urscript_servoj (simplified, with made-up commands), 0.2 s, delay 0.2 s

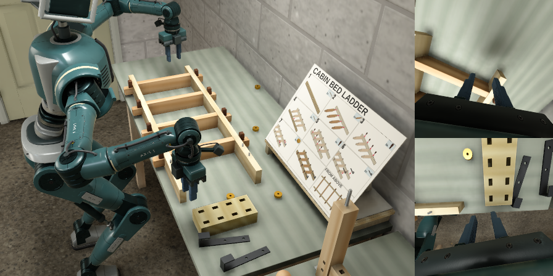R joints 110 108 -94 100 87 -107 -19, 260 -592 113, 0 1 -100, 17 -99 -1, 31. L joints 97 49 -89 102 96 -95 -22, 460 220 113, 0 0 -100, 97 25 0, 39. Torso joints 269. Base. Camera 2 -1429 964, 28 75 -60, 94 -35 0
right: servoj([1.9236, 1.8856, -1.6319, 1.7383, 1.5151, -1.8592, -0.3238])
right: rq_move(183)
left: servoj([1.7003, 0.8548, -1.5591, 1.7858, 1.6763, -1.6552, -0.3864])
left: rq_move(164)
set_torso([0.269])
set_base([0.000, 0.000, 0.0000])

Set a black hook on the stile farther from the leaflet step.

right: servoj([1.8638, 1.8287, -1.6376, 1.3963, 1.4558, -1.7667, -0.2729])
left: servoj([1.7001, 0.8541, -1.5595, 1.7850, 1.6761, -1.6554, -0.3866])
set_base([0.000, 0.000, -0.0001])
